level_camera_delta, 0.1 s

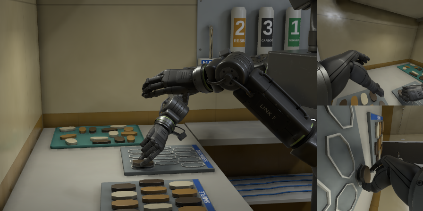R -50 422 1333, -70 71 -9, 12 0 -99, 20, tips 12 17 104, 13 62 105, 5 38 53, -9 35 47, -18 35 43. L 18 178 1098, -30 62 73, 94 33 11, 81, tips 13 10 103, 18 -89 104, 3 -89 105, -11 -90 102, -24 -88 86. Base. Camera 1256, 0 19 98, 100 0 0

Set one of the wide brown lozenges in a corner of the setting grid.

R500506503500501496485t500506500i501495499m500500500r500500500l500500500 L500500500500500500500 B500500500
